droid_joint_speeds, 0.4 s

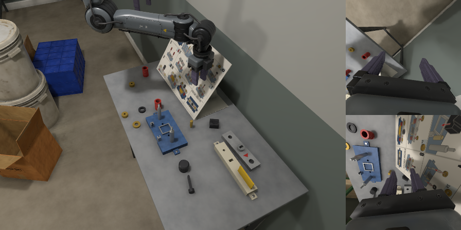R joints 0 0 5 89 18 -89 26, 428 -302 192, 0 0 -100, 75 67 0, 37. L joints -50 10 -7 134 -3 -84 -13, 151 220 255, 0 0 -100, 48 88 0, 94. Torso joints 771. Base. Camera 337 -1031 818, -2 65 -76, 100 2 -1

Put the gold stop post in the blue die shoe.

[0.07, -0.07, 0.45, -0.35, -0.06, 0.31, -0.09, 0.60, 0.00, 0.00, 0.00, 0.00, 0.00, 0.00, 0.00, 0.00, 0.000, 0.000, 0.000, 0.000]
